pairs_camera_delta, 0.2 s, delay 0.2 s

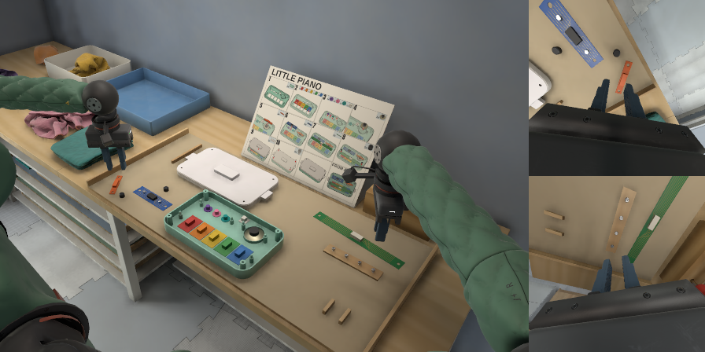R 255 123 972, -1 81 59, 12 -59 80, 20. L -417 -31 1240, 0 81 59, -100 3 -4, 27. Camera 802, 1 -81 -59

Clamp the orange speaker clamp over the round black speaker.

R: position x=+0 y=+0 z=+1 | L: position x=-21 y=+8 z=+20 rotation rx=+0.2 ry=+2.5 rz=+2.4
